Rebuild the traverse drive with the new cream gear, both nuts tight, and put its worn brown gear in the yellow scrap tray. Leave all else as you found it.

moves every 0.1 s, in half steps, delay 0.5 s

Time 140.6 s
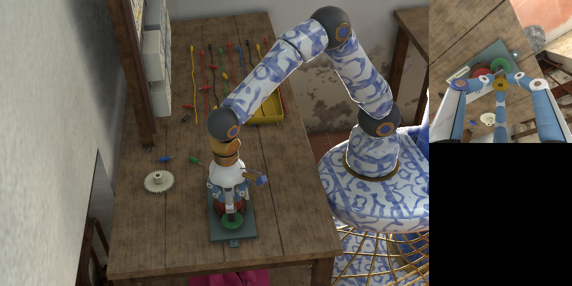C541 R489726455500600499421500439024t500480645i518510646m483510645e550635501

R500500500500380500500
R500500500500378500500
R499500501500378500500
R499500501500378500500e476518530
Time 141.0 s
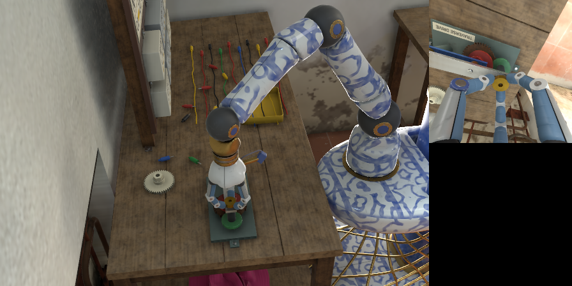C541 R489726455500600499498499400024t500480645i518510646m483510645e548636505

R499500501500378500500
R500500500500378500500t500506498i491494496m508495496
R500500500500378500500t500502500i497498499m503498499
R500500500500394500500t500499500i501500500m500501500
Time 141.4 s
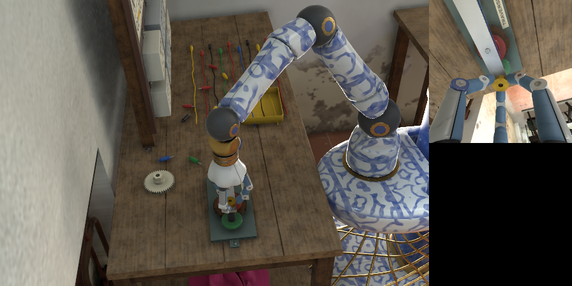C541 R489726454500600499577499436024t500480645i518510646m483510646e544639510

R500500500500474500500t500499500m500501500
R500500500500560500500t500498500i502500500m500501500
R500500500500602500500t500498500i503501500m499501500
R500500500500610500500t500497500m498501500
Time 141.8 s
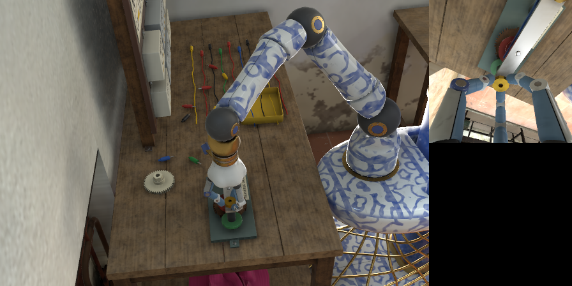C541 R489726455500600500598500519024t500480645i517510646m482510646e539643516

R500500500500612500500t500499499m498500499e521482478
R501498501501614501500t500499500i502501500m498501500
R501498501500610500500t500498500i502501500m498501500
R500498500500612500500t500497501
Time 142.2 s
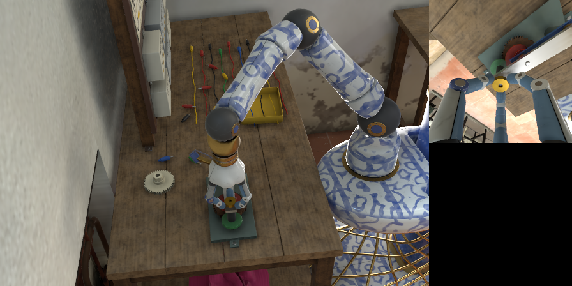C541 R489726455500600500591500540028t500478646i519511646m481512646e538644517

R500500500500612500500i501501501m498501501
R500500500500610500500
R500498500500610500500
R500498500500612500500
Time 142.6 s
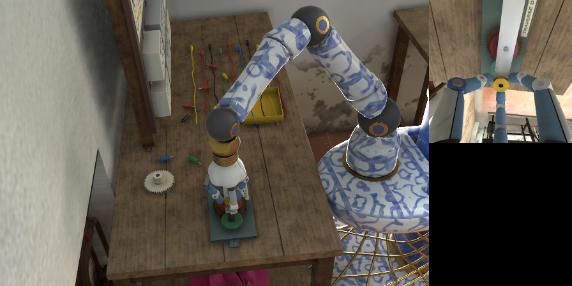C541 R489726455500600500592500461033t500476645i521512646m479513646e542640512

R500500500500612500500
R500500500500612500500t500501501i497498500m503498500
R500498500500612500500t500504501i495497500m505497500
R500498500500604500500
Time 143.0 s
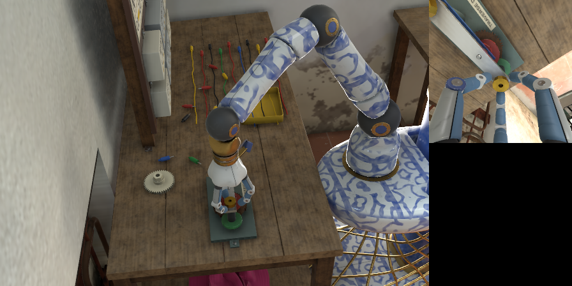C541 R489726455500600499534499406037t500474646i523513647m477514647e546637507

R500500500500566500500t500506500i495497500m505497500
R500500500t500503499i497498499m503498499
Rt500506497i492495496m507495496
Rt500509495i487493493m512493493
